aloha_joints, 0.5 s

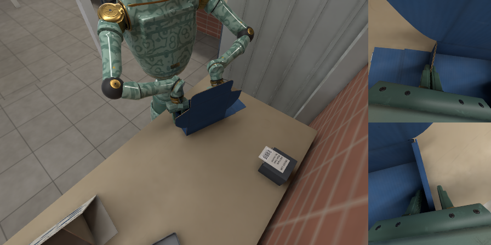R joints 68 30 -105 110 70 -99 128, 394 -133 36, 29 -15 -94, -12 -99 12, 38. L joints 56 36 -88 111 49 -86 99, 445 112 55, 48 -8 -87, -17 -99 0, 2. Torso joints 386. Base. Camera 917 -411 836, -50 30 -81, 54 84 -2
[0.969, 0.623, -1.541, 1.933, 0.853, -1.495, 1.727, 0.02, 1.192, 0.516, -1.839, 1.921, 1.222, -1.729, 2.241, 0.35, 0.386, 0.000, 0.000, 0.000]

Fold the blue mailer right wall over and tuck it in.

[0.968, 0.622, -1.542, 1.931, 0.853, -1.493, 1.725, 0.00, 1.226, 0.575, -1.736, 1.857, 1.464, -1.554, 1.954, 0.42, 0.387, 0.000, 0.000, 0.000]
